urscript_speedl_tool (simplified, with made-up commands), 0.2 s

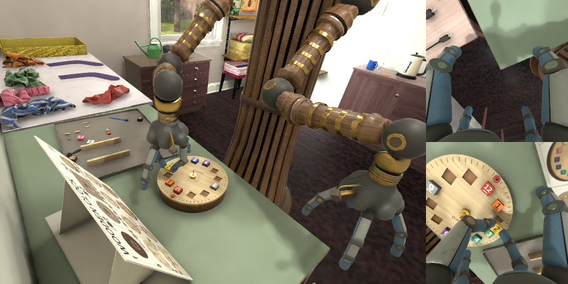R -97 521 636, 1 100 1, -87 0 49, 18, tips 0 -19 178, 116 0 177, 0 19 179, -116 0 177. L 412 497 406, 0 100 0, -87 0 50, 195, tips 0 110 179, 110 0 179, 0 -110 179, -110 0 179. Base. Camera 603, 6 54 84, 99 -10 0

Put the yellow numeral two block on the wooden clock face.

right: speedl(in_tool([0.003, -0.006, 0.001, 0.01, 0.02, 0.04]), a=5)
right: rq_move(251)
right: set_thumb([0.000, 0.000, 0.000])
right: set_index([0.000, 0.000, 0.000])
right: set_middle([0.000, 0.000, 0.000])
right: set_ring([0.000, 0.000, 0.000])
left: speedl(in_tool([0.000, 0.000, 0.000, 0.00, 0.00, 0.00]), a=5)
left: rq_move(0)
left: set_thumb([0.000, 0.000, 0.000])
left: set_index([0.000, 0.000, 0.000])
left: set_middle([0.000, 0.000, 0.000])
left: set_ring([0.000, 0.000, 0.000])
set_base([0.000, 0.000, 0.00])
